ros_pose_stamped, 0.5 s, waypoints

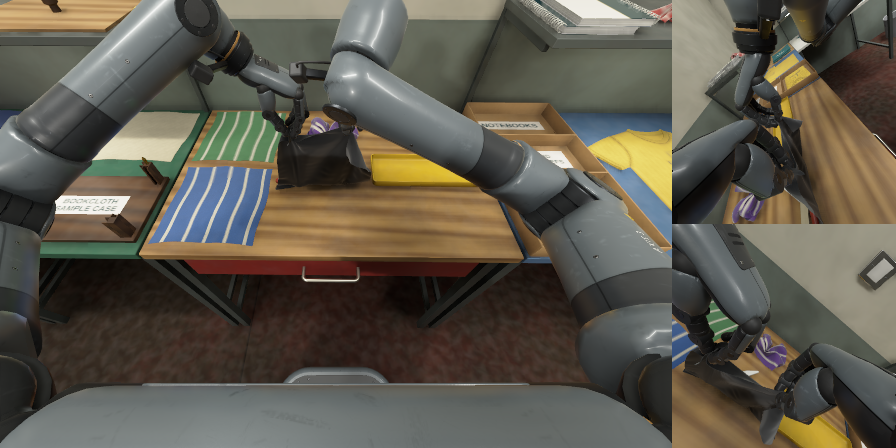R 575 -21 996, 1 0 -100, 100 1 1, 0, tips 17 43 121, 24 56 124, 6 56 123, -13 52 121. L 570 96 994, 1 0 -100, -24 97 0, 0, tips 17 -43 122, 24 -57 125, 6 -56 124, -13 -52 121. Base. Head 0 55. Camera 123 0 1305, 57 0 -82, 0 -100 0
right_pose: {position: {x: 0.5755, y: -0.0208, z: 0.9960}, orientation: {x: 0.704, y: 0.711, z: 0.007, w: 0.004}}
right_gripper: {position: 0.0000}
right_thumb: {thumb_x: 0.0171, thumb_y: 0.0435, thumb_z: 0.1214}
right_index: {index_x: 0.0243, index_y: 0.0561, index_z: 0.1239}
right_middle: {middle_x: 0.0056, middle_y: 0.0560, middle_z: 0.1234}
right_ring: {ring_x: -0.0131, ring_y: 0.0524, ring_z: 0.1208}
left_pose: {position: {x: 0.5703, y: 0.0961, z: 0.9940}, orientation: {x: -0.119, y: 0.993, z: -0.001, w: 0.003}}
left_gripper: {position: 0.0000}
left_thumb: {thumb_x: 0.0173, thumb_y: -0.0429, thumb_z: 0.1216}
left_index: {index_x: 0.0244, index_y: -0.0567, index_z: 0.1248}
left_middle: {middle_x: 0.0056, middle_y: -0.0556, middle_z: 0.1236}
left_ring: {ring_x: -0.0130, ring_y: -0.0515, ring_z: 0.1210}
base: {forward: 0.0000, left: 0.0000, turn_left: 0.000}
head: {pan: -0.001, tilt: 0.959}

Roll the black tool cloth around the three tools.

right_pose: {position: {x: 0.5770, y: -0.0211, z: 1.0179}, orientation: {x: 0.703, y: 0.710, z: 0.017, w: 0.014}}
right_thumb: {thumb_x: 0.0183, thumb_y: 0.0493, thumb_z: 0.1193}
right_index: {index_x: 0.0244, index_y: 0.0507, index_z: 0.1220}
right_middle: {middle_x: 0.0056, middle_y: 0.0547, middle_z: 0.1227}
right_ring: {ring_x: -0.0132, ring_y: 0.0523, ring_z: 0.1209}
left_pose: {position: {x: 0.5723, y: 0.0960, z: 1.0170}, orientation: {x: -0.119, y: 0.993, z: -0.001, w: 0.003}}
left_gripper: {position: 0.0002}
left_thumb: {thumb_x: 0.0192, thumb_y: -0.0551, thumb_z: 0.1167}
left_index: {index_x: 0.0233, index_y: -0.0454, index_z: 0.1205}
left_middle: {middle_x: 0.0056, middle_y: -0.0519, middle_z: 0.1219}
left_ring: {ring_x: -0.0131, ring_y: -0.0514, ring_z: 0.1210}
